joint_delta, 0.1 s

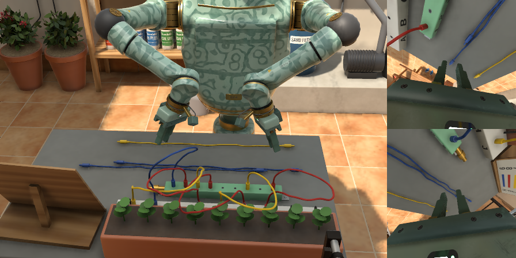R joints 114 28 -125 108 116 -98 49, 456 -216 141, 9 -39 -92, 83 -48 28, 24. L joints 112 16 -126 105 118 -88 40, 437 135 116, 8 31 -95, -93 -31 -18, 24. Torso joints 366. Base. Camera 1610 26 993, -81 -10 -57, -10 99 -3

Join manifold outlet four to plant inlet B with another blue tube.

R490507473500508463439501 L493458481466550450468500 B500500500
